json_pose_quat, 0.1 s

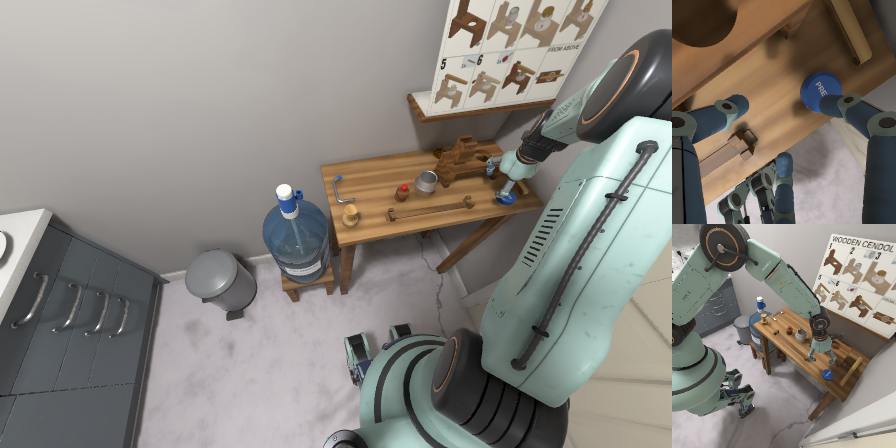R 429 -432 96, 20 -24 -95, -89 -44 -7, 71, tips 0 -44 146, 38 22 146, -37 22 146. Base. Camera 40 196 685, 50 -10 -86, -20 -98 0
{"arm": {"position": [0.429, -0.432, 0.096], "rotation": [0.050, 0.837, -0.525, 0.148], "gripper": 0.071, "thumb": [0.000, -0.044, 0.146], "index": [0.038, 0.022, 0.146], "middle": [-0.037, 0.022, 0.146]}, "base": [0.000, 0.000, 0.000]}

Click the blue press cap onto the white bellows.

{"arm": {"position": [0.425, -0.464, 0.085], "rotation": [0.025, 0.804, -0.589, 0.078], "gripper": 0.072, "middle": [-0.038, 0.023, 0.146]}}
